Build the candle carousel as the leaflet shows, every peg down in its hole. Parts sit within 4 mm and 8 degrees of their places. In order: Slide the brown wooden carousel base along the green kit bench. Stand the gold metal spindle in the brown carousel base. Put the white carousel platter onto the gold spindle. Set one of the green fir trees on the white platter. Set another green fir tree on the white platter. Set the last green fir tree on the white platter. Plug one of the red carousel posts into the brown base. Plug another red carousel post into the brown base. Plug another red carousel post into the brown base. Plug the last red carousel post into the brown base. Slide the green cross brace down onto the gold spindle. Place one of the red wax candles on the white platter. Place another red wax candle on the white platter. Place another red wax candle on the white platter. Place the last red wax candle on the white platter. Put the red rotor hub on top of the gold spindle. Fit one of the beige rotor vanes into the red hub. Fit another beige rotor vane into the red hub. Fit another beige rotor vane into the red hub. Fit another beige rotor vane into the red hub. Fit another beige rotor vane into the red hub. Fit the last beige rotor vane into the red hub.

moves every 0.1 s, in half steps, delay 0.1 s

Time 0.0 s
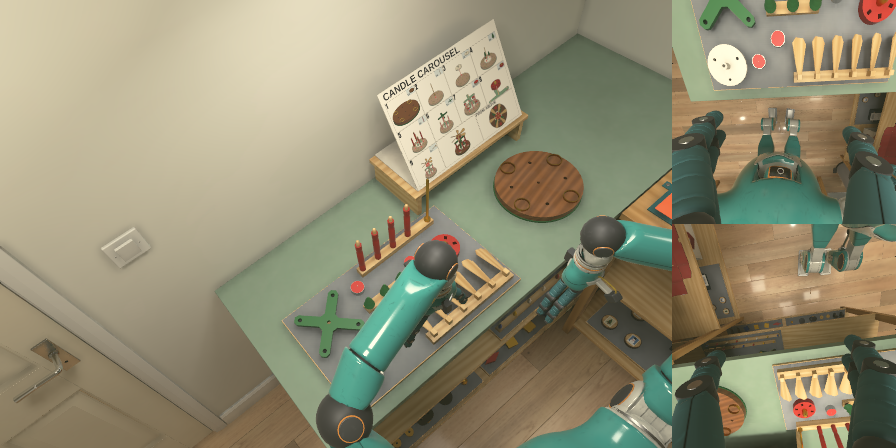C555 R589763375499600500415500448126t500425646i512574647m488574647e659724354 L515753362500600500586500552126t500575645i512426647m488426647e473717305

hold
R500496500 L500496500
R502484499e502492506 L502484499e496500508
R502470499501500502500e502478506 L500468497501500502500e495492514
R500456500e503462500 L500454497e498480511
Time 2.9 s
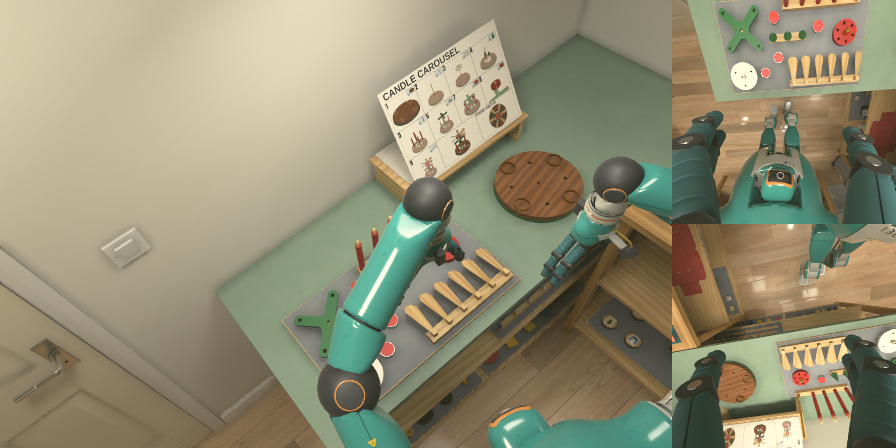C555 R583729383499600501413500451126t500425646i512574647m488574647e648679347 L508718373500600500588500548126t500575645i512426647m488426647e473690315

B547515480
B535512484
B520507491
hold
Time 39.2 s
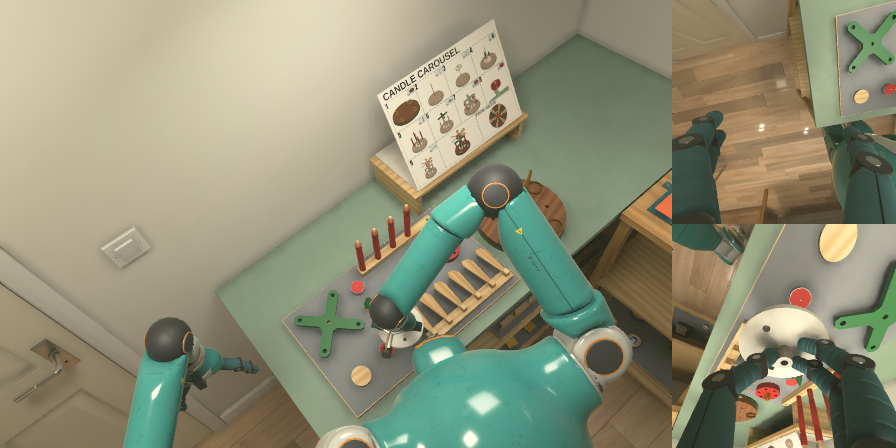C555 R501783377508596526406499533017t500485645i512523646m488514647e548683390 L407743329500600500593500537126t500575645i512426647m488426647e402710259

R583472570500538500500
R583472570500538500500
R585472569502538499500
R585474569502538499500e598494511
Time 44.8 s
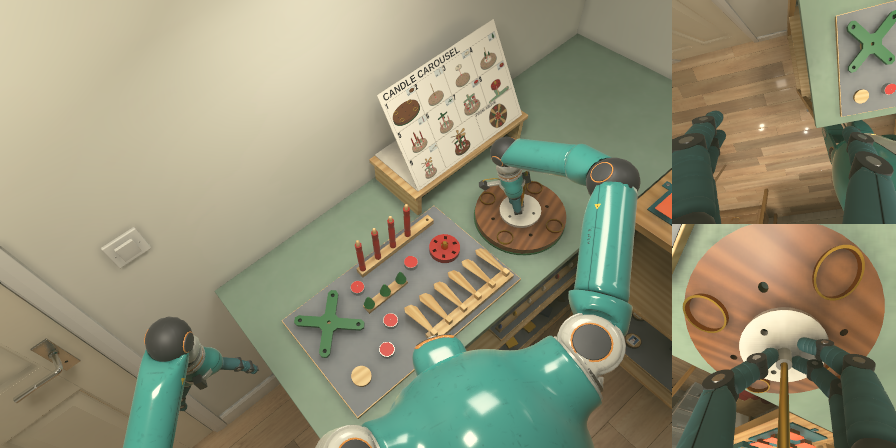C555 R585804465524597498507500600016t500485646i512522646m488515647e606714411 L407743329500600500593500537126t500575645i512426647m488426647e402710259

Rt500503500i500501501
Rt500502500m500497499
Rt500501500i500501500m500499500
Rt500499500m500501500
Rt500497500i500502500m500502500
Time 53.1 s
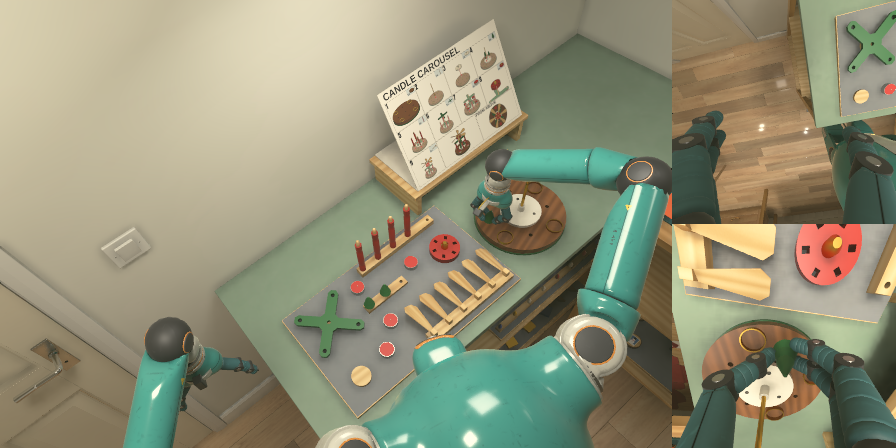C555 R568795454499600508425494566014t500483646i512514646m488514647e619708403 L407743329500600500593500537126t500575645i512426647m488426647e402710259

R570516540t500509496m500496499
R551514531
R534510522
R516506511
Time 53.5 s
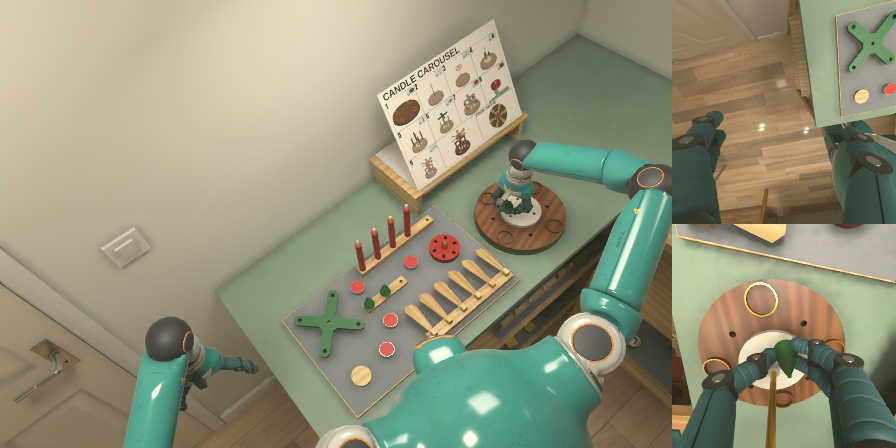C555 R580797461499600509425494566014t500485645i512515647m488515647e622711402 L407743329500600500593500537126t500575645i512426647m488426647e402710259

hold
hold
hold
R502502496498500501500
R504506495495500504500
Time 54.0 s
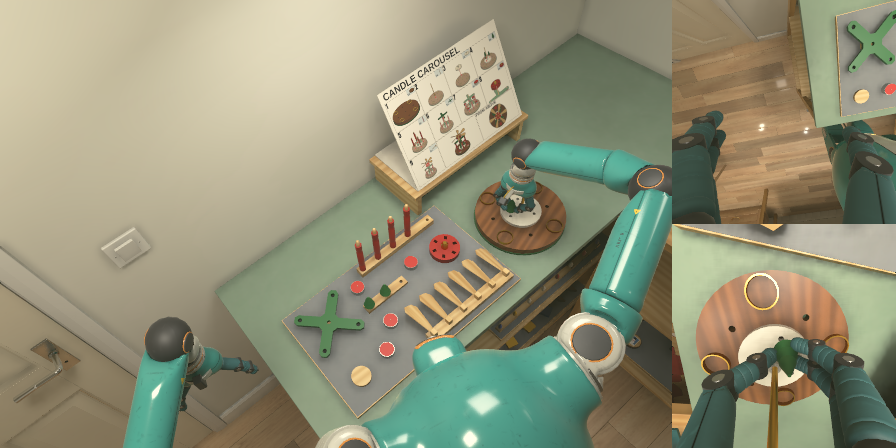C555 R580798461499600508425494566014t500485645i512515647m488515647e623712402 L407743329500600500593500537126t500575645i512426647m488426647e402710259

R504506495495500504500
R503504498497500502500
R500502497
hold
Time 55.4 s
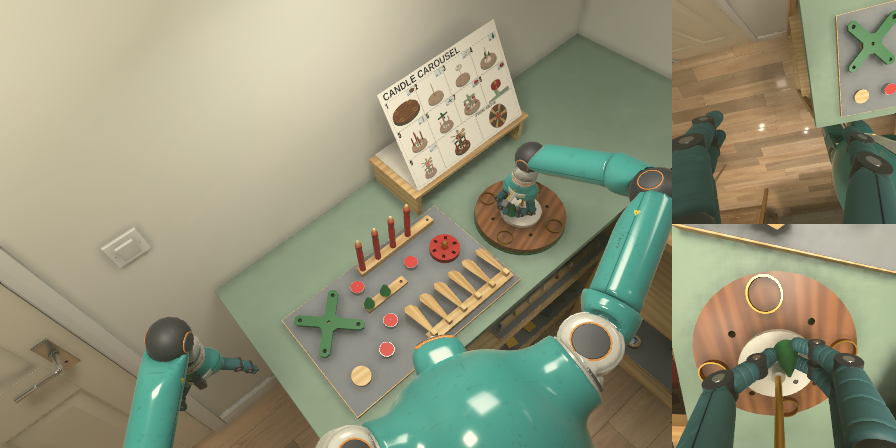C555 R581802460497600506427493568013t500485645i512515647m488515647e623714402 L407743329500600500593500537126t500575645i512426647m488426647e402710259

R498506504500512500500
hold
hold
hold
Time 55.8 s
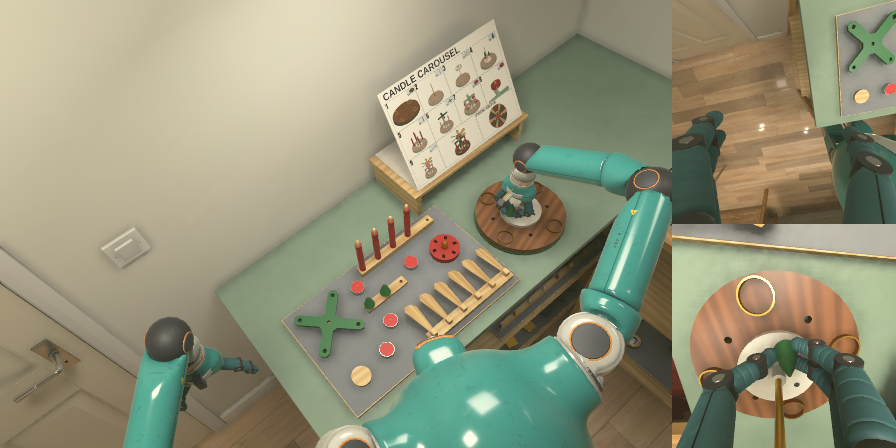C555 R581803461497600507432493573013t500485645i512515647m488515647e622714403 L407743329500600500593500537126t500575645i512426647m488426647e402710259

hold
Rt500501500i500498499m500497499
Rt500499500i500499500m500499500
Rt500499500i500502500m500502500
R500500500t500498500i500503500m500503500
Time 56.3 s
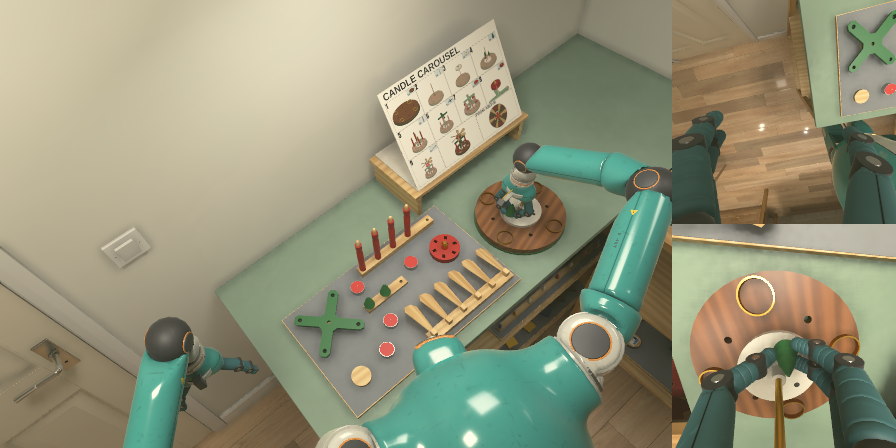C555 R581803461497600507432493573016t500483646i512516647m488516648e622714403 L407743329500600500593500537126t500575645i512426647m488426647e402710259

Rt500497500i500505500m500504500
R500498500500502500500t500493500i500507500m500508500
Rm500506500e496494501
R500496500i500503499m500503499
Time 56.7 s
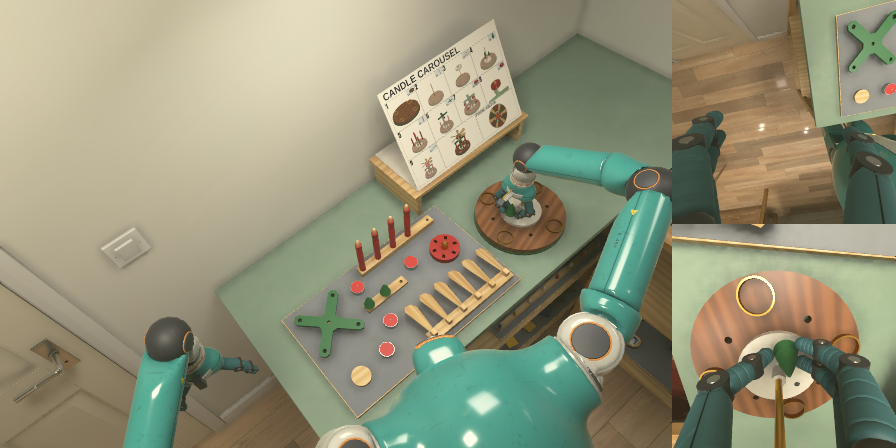C555 R581802461497600506433493574028t500477646i512522647m488523648e622713403 L407743329500600500593500537126t500575645i512426647m488426647e402710259

R498478501m500500499
R500460500
R493446498
R483444490
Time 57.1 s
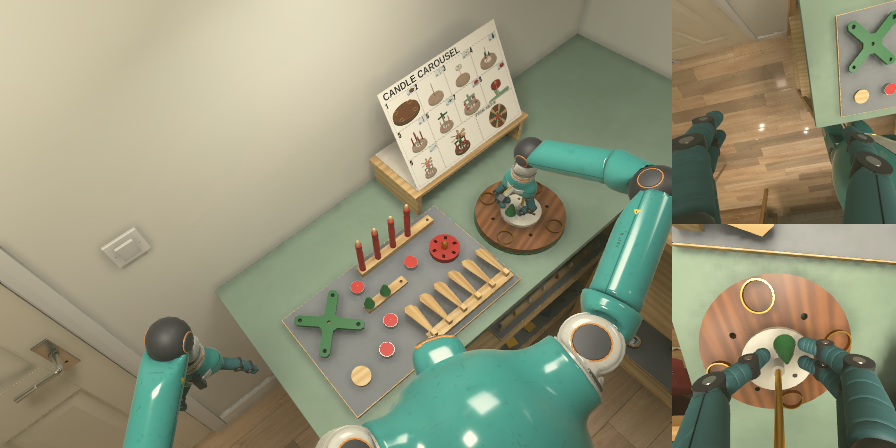C555 R580795461497600507433493573030t500476646i512523646m488523647e623711401 L407743329500600500593500537126t500575645i512426647m488426647e402710259

R462452476
R441464465e483474500
R425478457
R417488453500500497500
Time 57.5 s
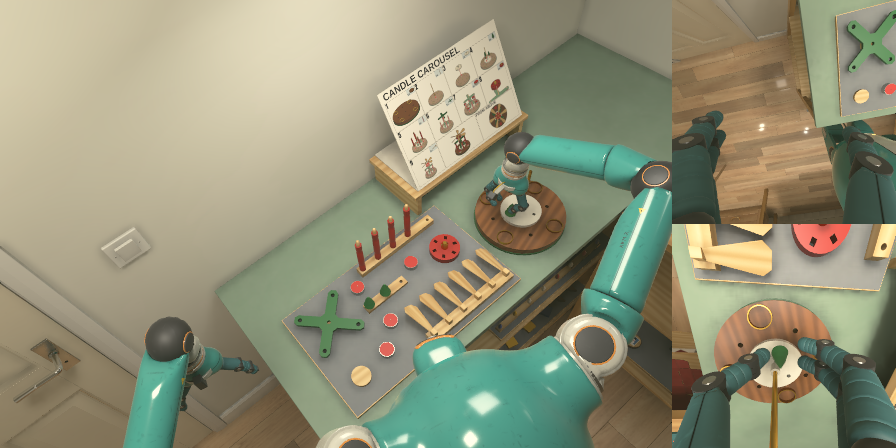C555 R568787454497600507433493573030t500476646i512523646m488523647e620706401 L407743329500600500593500537126t500575645i512426647m488426647e402710259

R413502448
R409508449499500498500e447486523
R409510449499500498500e438488524
R409510449500500497500e433490524
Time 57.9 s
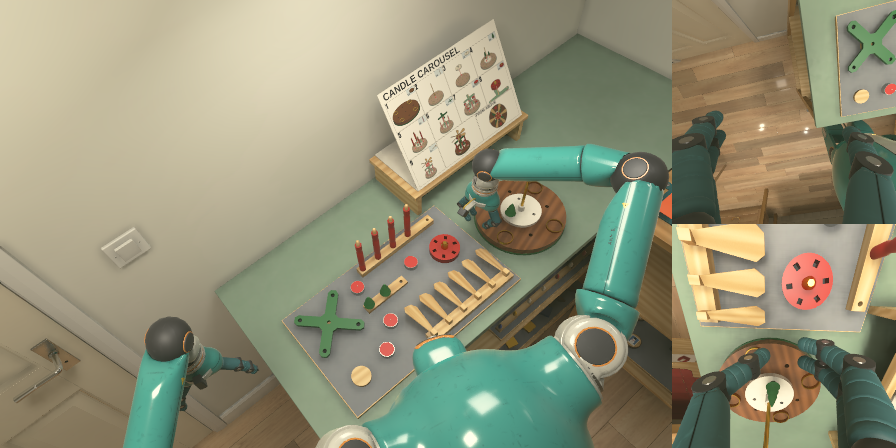C555 R549788443499600506432495573030t500476646i512523646m488523647e610703405 L407743329500600500593500537126t500575645i512426647m488426647e402711260

R407508447500502497500e427488520
R409514446e420494520
R409512449500500497500e419494516
R409510449500500497500e414496512
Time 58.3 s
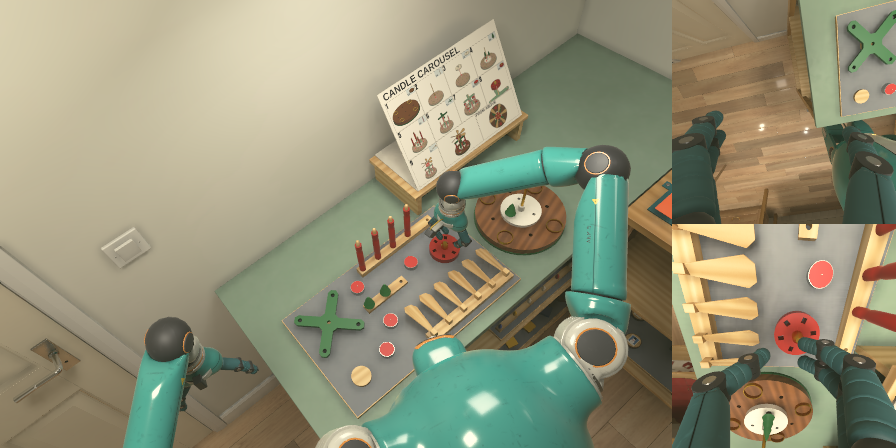C555 R529790432502600506433496574030t500476646i512523646m488523647e593701409 L407743329500600500593500537126t500575645i512426647m488426647e402710259

R409510449500500497500e410500508
R409510449500500497500e410502503
R409510449e406504499
R409512449499502498500e408510494
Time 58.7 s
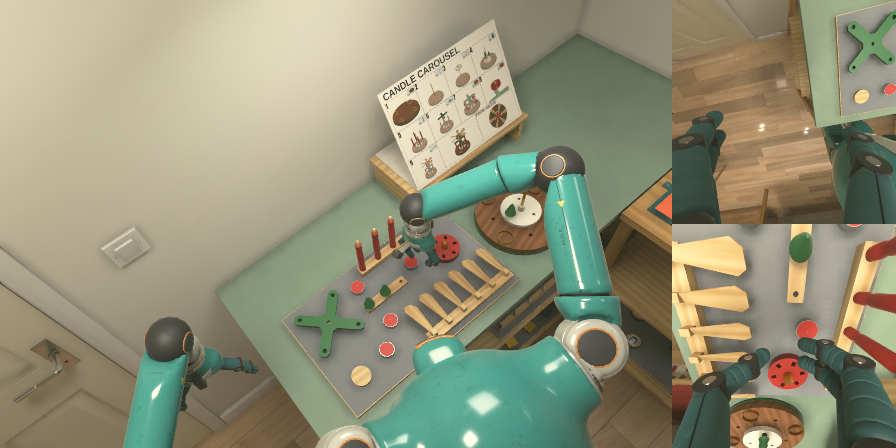C555 R509793421504600506433498574030t500476646i512523646m488523647e573702410 L407743329500600500593500537126t500575645i512426647m488426647e402711259

R410508450499502498500e408510487
R419510453500500497500
R435510461
R456506475500500500500
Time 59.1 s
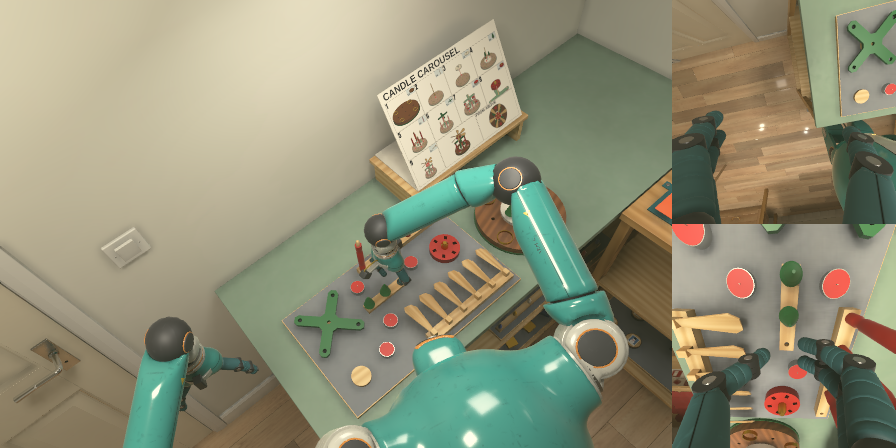C555 R492794411506600506433500574030t500476646i512523646m488523647e555704407 L407743329500600500593500537126t500575645i512426647m488426647e402710259

R479502489
hold
R500500500500500500500
hold
R500504500
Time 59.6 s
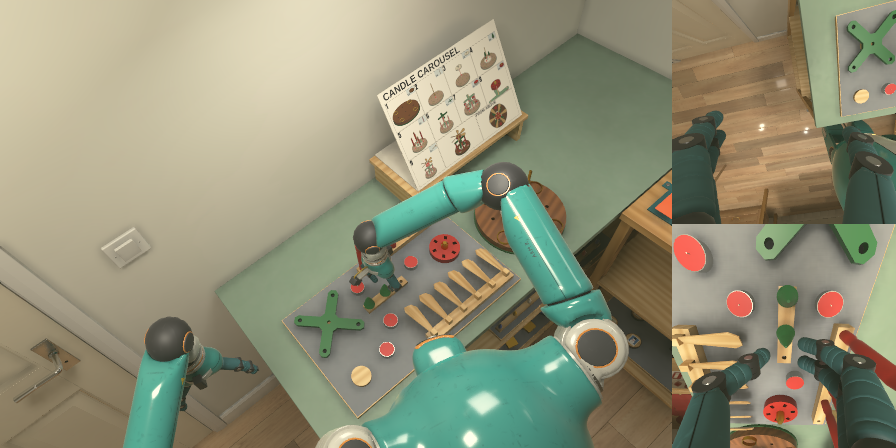C555 R489795409506600506433500575030t500476646i512523646m488523647e552705406 L407743329500600500593500537126t500575645i512426647m488426647e402710259

R500516503
R500532503
R498542501
R499544498e487522502
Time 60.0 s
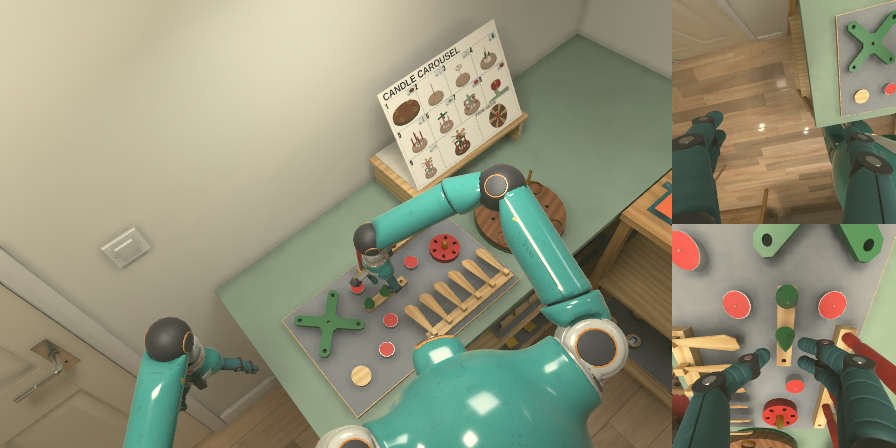C555 R489799410507600506433500575030t500476646i512523646m488523647e551709407 L407743329500600500593500537126t500575645i512426647m488426647e402710259

R499540498e488518501
R500532500e491516502
R500520500e496510501
hold
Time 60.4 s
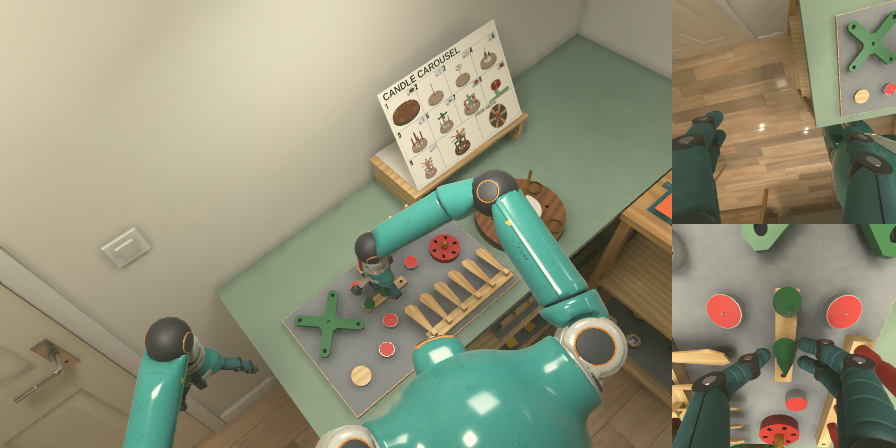C555 R489807409507600506433500575030t500476646i512523646m488523647e549712408 L407743329500600500593500537126t500575645i512426647m488426647e402710259

hold
hold
Rt500506500i500497501m500496501
hold
Rt500506500i500497501
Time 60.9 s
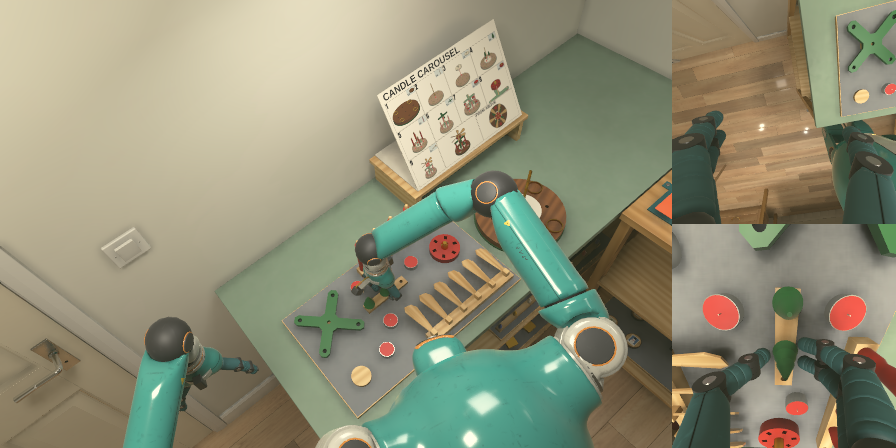C555 R489808409507600506433500575026t500479646i512522647m488521647e549712407 L407743329500600500593500537126t500575645i512426647m488426647e402710259

Rt500506500i500496501m500495500
Ri500495500m500494499
Rt500505499i500494499
R500500500t500507498i500493498m500493498
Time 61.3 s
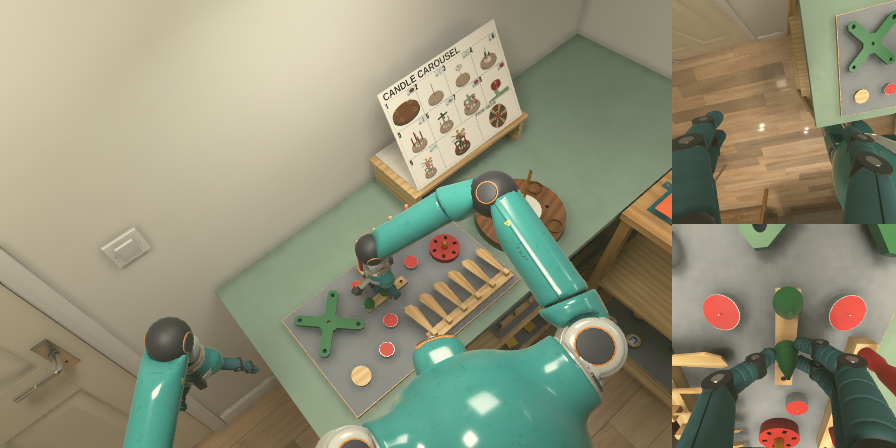C555 R489807409507600506433500575017t500483646i512518648m488517648e549712407 L407743329500600500593500537126t500575645i512426647m488426647e402710259

Rt500509497i500493498m500493498
Rt500510496i500493498m500492497
Rt500511496
Rt500511495i500493498
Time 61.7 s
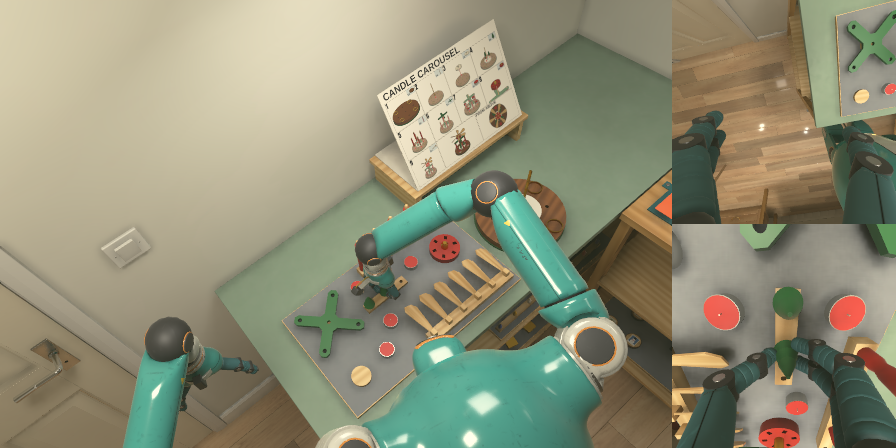C555 R489807409507600506433500575014t500485646i512515647m488516647e549712407 L407743329500600500593500537126t500575645i512426647m488426647e402710259

Rt500511495
R500498500
R501488502
R501474502
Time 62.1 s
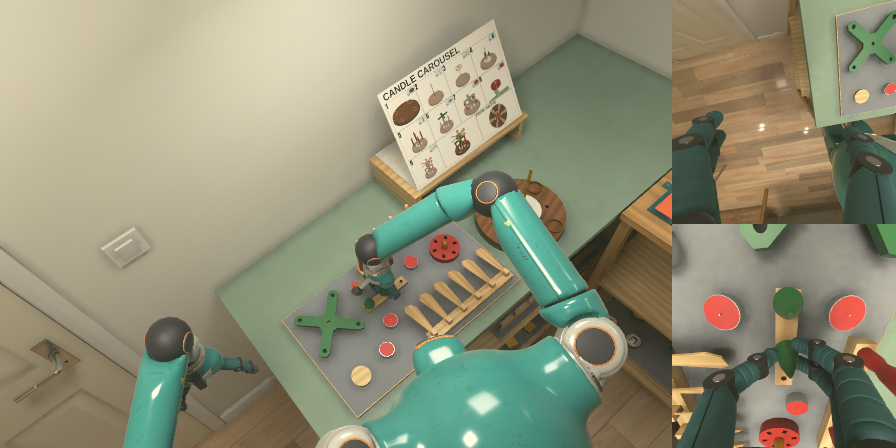C555 R489807409507600506433500575013t500486645i512516647m488516647e549711407 L407743329500600500593500537126t500575645i512426647m488426647e402710259

R505458504
R510450507499502498500
R529456521500514500500
R549470535498528501500
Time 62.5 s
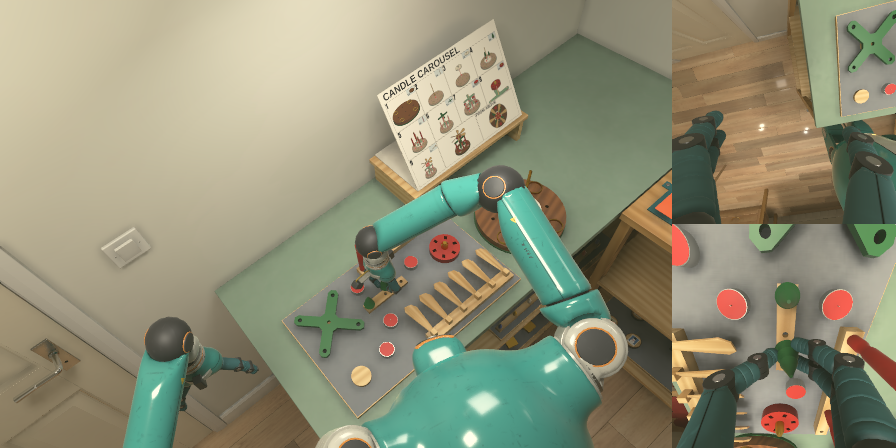C555 R491798411507600506435500576013t500486645i512516647m488517647e554706408 L407743329500600500593500537126t500575645i512426647m488426647e402710259

R569484551498540501500e564480512
R582494558500546500500e571484511
R586498560501548502500e576488510
R587498562501548502500e576494508
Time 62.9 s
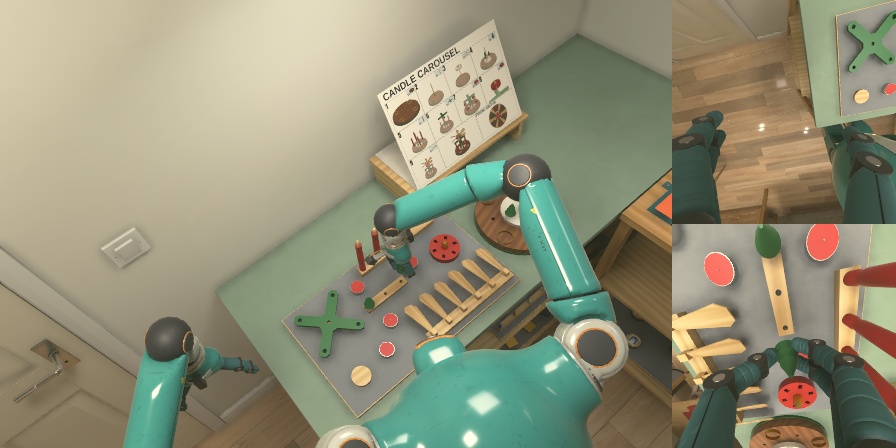C555 R506795421507600503460500592013t500486645i512516647m488517647e569703410 L407743329500600500593500537126t500575645i512426647m488426647e402711259

R587498562501548502500e574496504
R587496562501546502500e571498501
R589500561501546502500e567502499
R587498562501548502500e565502496
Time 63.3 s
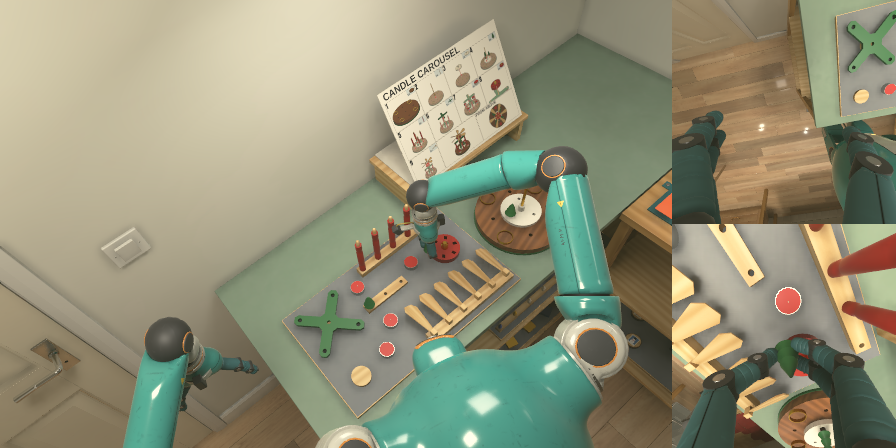C555 R525795435506600501494499600013t500486645i512516647m488517647e585703411 L407743329500600500593500537126t500575645i512426647m488426647e402710259

R587498562501548502500e559504495
R587500562500546500500e554508495
R587496565503548500500e550506493
R586496563503548500500e544508492
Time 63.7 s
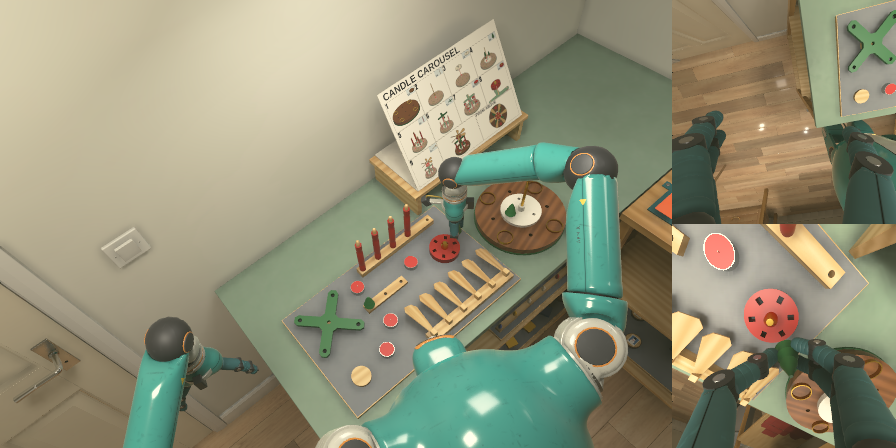C555 R544794448505600500529499596013t500486645i512516647m488517647e597704410 L407743329500600500593500537126t500575645i512426647m488426647e402710259

R589500561503546500500e539512495
R587496562503546500500e534510495
R587500562503548500500e526516498
R586496563503548500500e522518499
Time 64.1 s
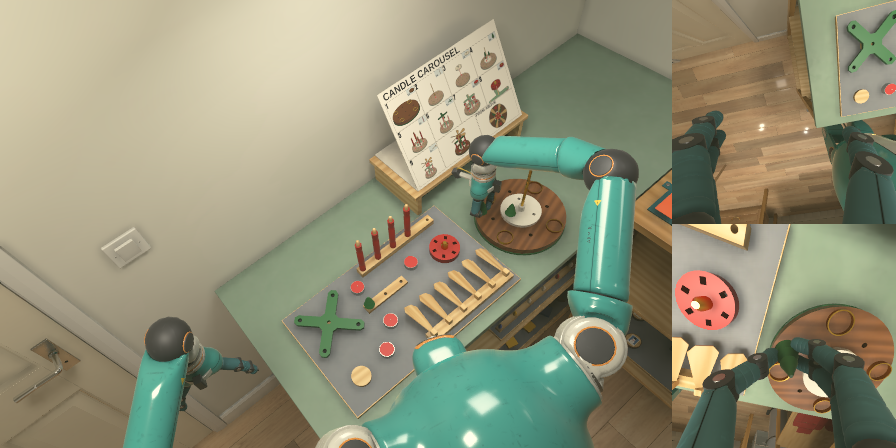C555 R563794461504600499561498579013t500486645i512516647m488517647e604707409 L407743329500600500593500537126t500575645i512426647m488426647e402710259

R587496562503546500500e520526503
R585502559503546500500e518534507
R573504547503542500500
R557512529502534499500 L500500500
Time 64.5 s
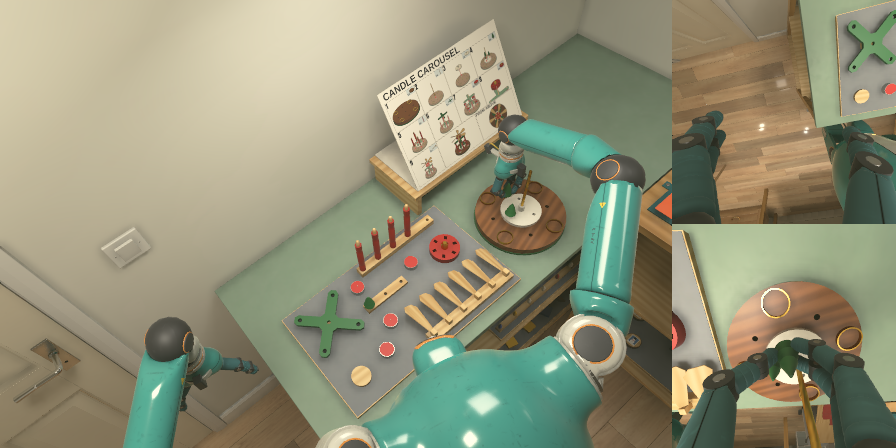C555 R581793474502600500584498554013t500486645i512516647m488517647e608713410 L407743329500600500593500537126t500575645i512426647m488426647e402711259

R534518505502520499500
R515522486
R505514486
hold
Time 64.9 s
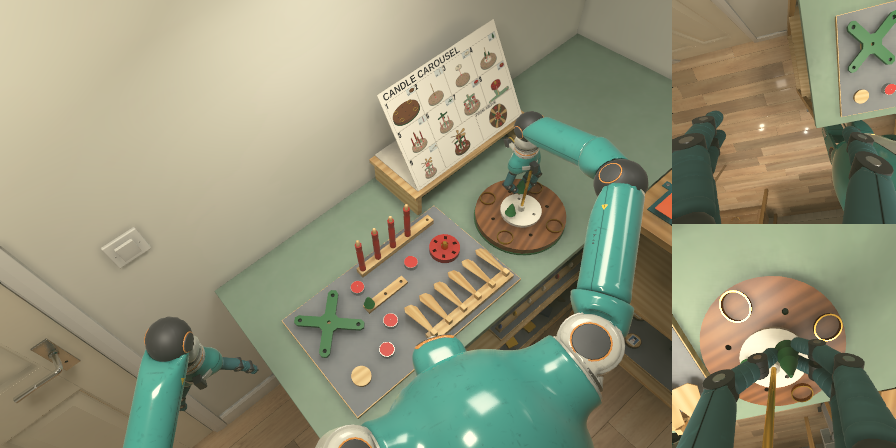C555 R588797475503600500590498543013t500486645i512516647m488517647e611714409 L407743329500600500593500537126t500575645i512426647m488426647e402711259

hold
R498500501
R498502501
R497506500502500496500
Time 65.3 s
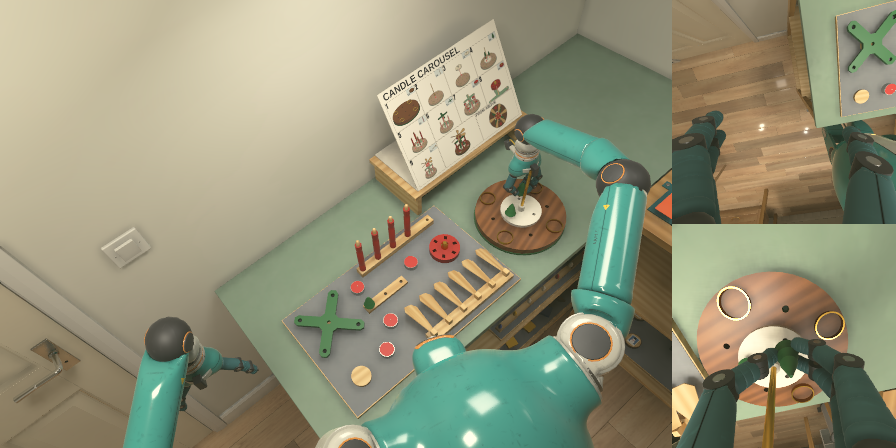C555 R588797475503600500590497543013t500486645i512516647m488517647e610714409 L407743329500600500593500537126t500575645i512426647m488426647e402711259

R497512500502500493500
R497512500
R500512500
R500514500
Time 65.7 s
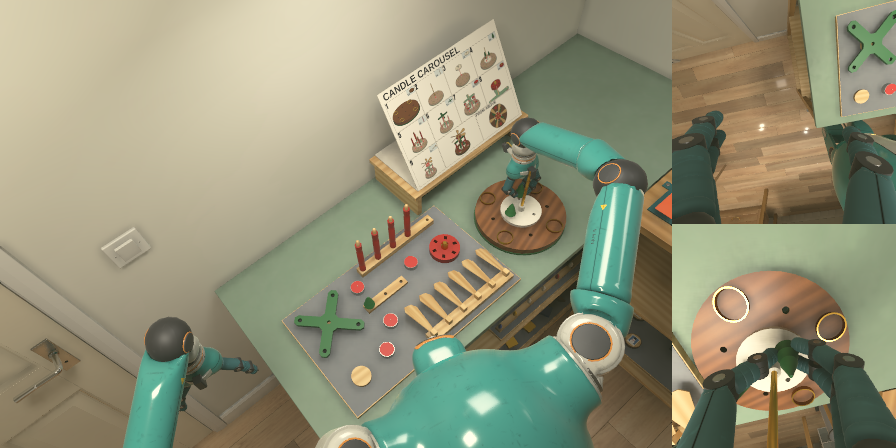C555 R588800475506600501590494543013t500486645i512516647m488517647e609715410 L407743329500600500593500537126t500575645i512426647m488426647e402711259

R500514500
R501512502500506500500
R503510500500510500500
R502506499500508500500
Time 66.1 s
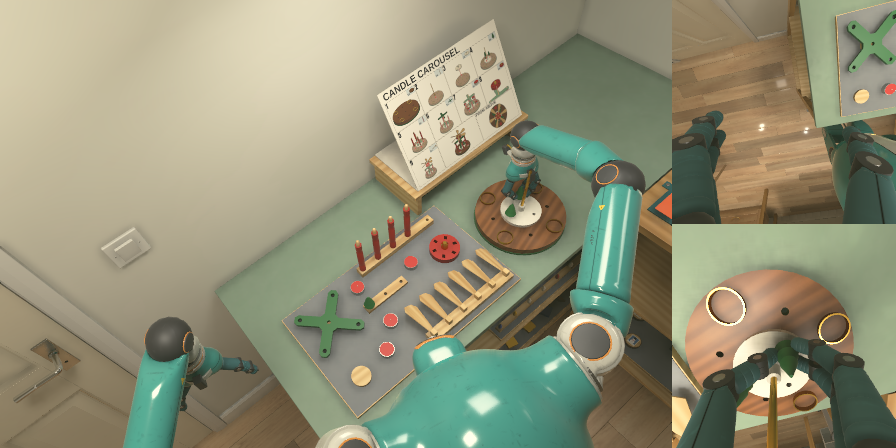C555 R588803475506600501592494540013t500486645i512516647m488517647e609716410 L407743329500600500593500537126t500575645i512426647m488426647e402711259

hold
hold
Rt500500501i500495498m500494498
Rt500500501i500498499m500498499
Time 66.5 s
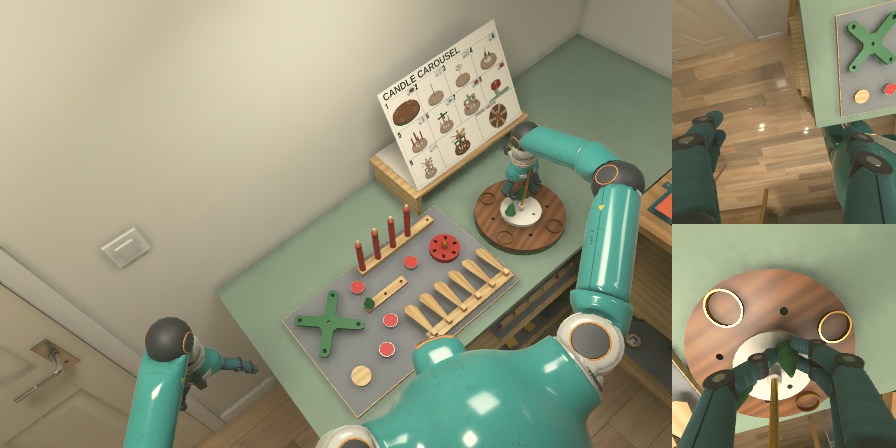C555 R588803475506600501592494538014t500485646i512515647m488516647e609716410 L407743329500600500593500537126t500575645i512426647m488426647e402711259

Rt500500499i500501500m500501500
Rt500500498i500503500m500503500
R501500502t500498499i500504500m500504500
Rt500496500i500505500m500505500
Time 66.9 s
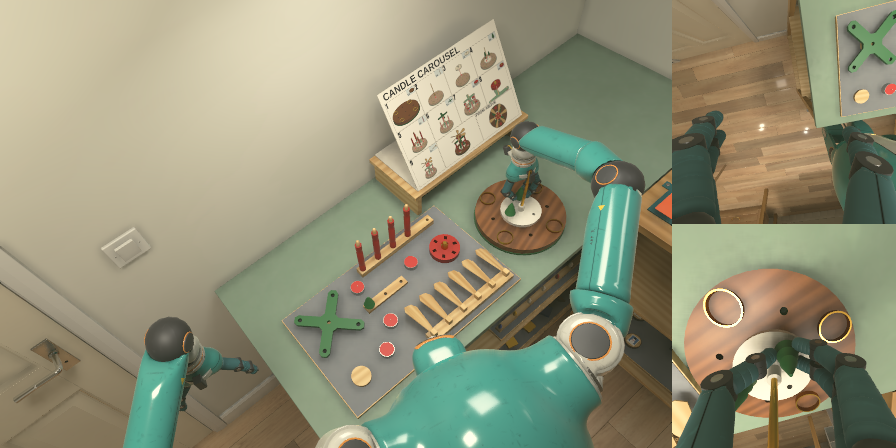C555 R588803475506600501592494538018t500484645i512518647m488519647e609716410 L407743329500600500593500537126t500575645i512426647m488426647e402711259

R500498500t500492501i500506500m500506500
R500494500i500504500m500503500
R500476500t500496500i500502500
R498456501
